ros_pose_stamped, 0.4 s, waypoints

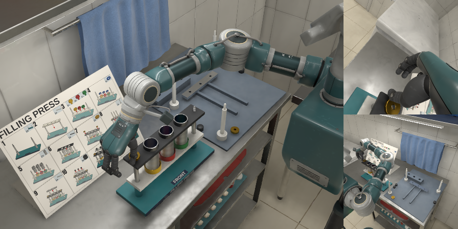R 433 371 204, 1 -1 -100, 2 100 -1, 36, tips 22 23 124, 24 74 126, 6 74 125, -10 40 66, -21 39 60. Base. Camera -120 808 1036, 48 -55 -68, -76 -65 -1
pose: {position: {x: 0.4333, y: 0.3710, z: 0.2043}, orientation: {x: 0.009, y: 1.000, z: -0.005, w: 0.003}}
gripper: {position: 0.0360}
thumb: {thumb_x: 0.0221, thumb_y: 0.0226, thumb_z: 0.1243}
index: {index_x: 0.0241, index_y: 0.0736, index_z: 0.1256}
middle: {middle_x: 0.0059, middle_y: 0.0737, middle_z: 0.1250}
ring: {ring_x: -0.0095, ring_y: 0.0402, ring_z: 0.0656}
little: {little_x: -0.0213, little_y: 0.0392, little_z: 0.0596}
base: {forward: 0.0000, left: 0.0000, turn_left: 0.000}

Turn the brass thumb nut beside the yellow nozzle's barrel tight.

pose: {position: {x: 0.4518, y: 0.3548, z: 0.2030}, orientation: {x: 0.008, y: 1.000, z: -0.004, w: 0.004}}
gripper: {position: 0.0346}
thumb: {thumb_x: 0.0133, thumb_y: 0.0236, thumb_z: 0.1233}
index: {index_x: 0.0241, index_y: 0.0738, index_z: 0.1256}
middle: {middle_x: 0.0058, middle_y: 0.0738, middle_z: 0.1249}
ring: {ring_x: -0.0096, ring_y: 0.0402, ring_z: 0.0652}
little: {little_x: -0.0208, little_y: 0.0389, little_z: 0.0591}
base: {forward: 0.0000, left: 0.0001, turn_left: 0.000}
